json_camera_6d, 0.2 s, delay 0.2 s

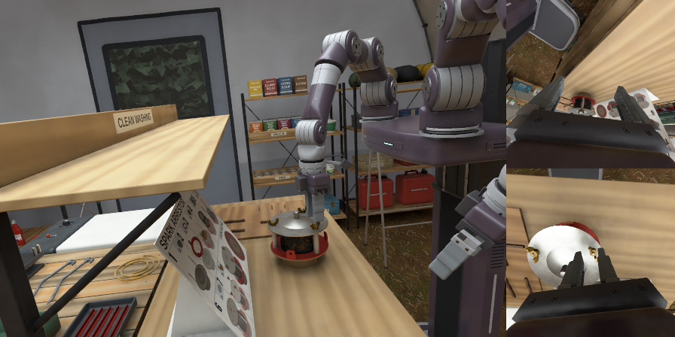R 168 125 814, 10 97 24, 28 20 -94, 28. L 349 152 515, -17 77 61, -83 22 -50, 94. Base. Camera 1271, -10 -97 -23
{"right": {"position": [0.168, 0.125, 0.814], "rotation": [0.954, -0.158, 0.254, 0.283, 0.201, -0.938], "gripper": 0.028}, "left": {"position": [0.349, 0.152, 0.515], "rotation": [0.525, 0.597, -0.606, -0.835, 0.220, -0.505], "gripper": 0.094}, "base": [0.000, 0.000, 0.000]}

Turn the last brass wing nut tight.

{"right": {"position": [0.201, 0.072, 0.871], "rotation": [0.954, -0.161, 0.252, 0.282, 0.204, -0.937], "gripper": 0.066}, "left": {"position": [0.350, 0.151, 0.515], "rotation": [0.525, 0.597, -0.607, -0.835, 0.220, -0.505], "gripper": 0.094}, "base": [0.000, 0.000, 0.000]}
